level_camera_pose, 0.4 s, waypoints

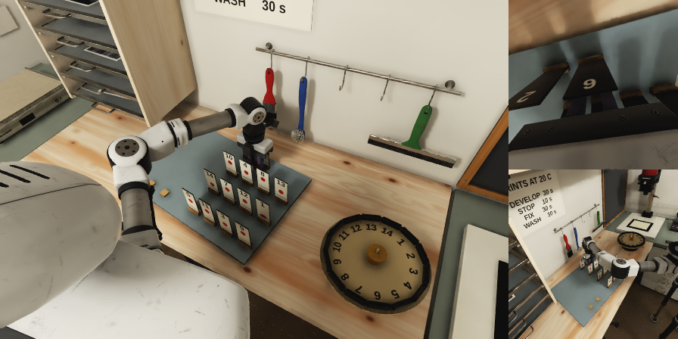R -35 787 746, 0 100 1, 80 0 -60, 24. Base. Camera 844, -4 74 67, 100 5 0
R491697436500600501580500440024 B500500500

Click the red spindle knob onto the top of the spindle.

R515684412500600500580500440000
